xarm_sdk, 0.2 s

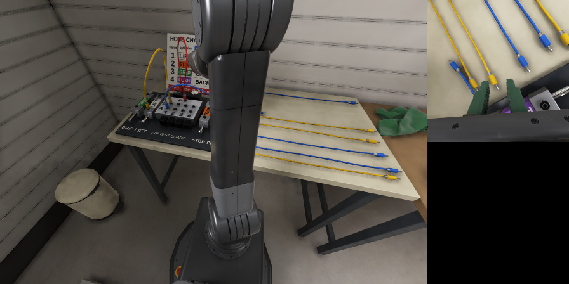R 479 48 115, 2 -43 -90, -87 43 -23, 26. Base. Head 13 48. Camera -92 18 506, 65 15 -74, 23 -97 0
arm.set_servo_cartesian([478.6, 47.8, 114.6, -166.0, -21.3, -121.3])
arm.set_gripper_position(204)
base.move(0.0, 0.0, 0.0)
head.move(13.1, 48.0)

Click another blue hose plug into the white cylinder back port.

arm.set_servo_cartesian([503.9, 25.1, 108.8, -168.0, -28.3, -114.2])
base.move(-0.2, -0.1, 0.0)
